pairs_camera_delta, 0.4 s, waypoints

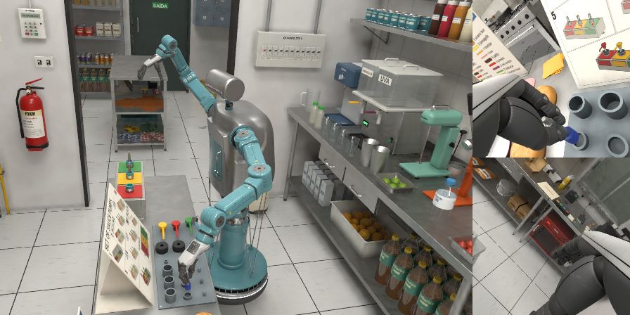R -471 -433 2148, -7 90 42, -94 8 -34, 96, tips 15 -12 123, 21 106 124, 4 106 125. L -168 410 1339, -8 90 42, 59 -30 75, 3, tips 14 -37 125, 24 -53 126, 7 -57 126. Base. Camera 1039, 8 -90 -42

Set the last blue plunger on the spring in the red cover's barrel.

R: position x=+0 y=+0 z=+0 | L: position x=-40 y=-65 z=+43 rotation rx=+0.1 ry=+0.0 rz=+0.0 grip=-3 thumb thumb_x=+2 thumb_y=-12 thumb_z=-4 index index_x=-2 index_y=+7 index_z=-2 middle middle_x=-1 middle_y=+6 middle_z=-2 | base forward=+0 left=+0 turn_left=+0.0
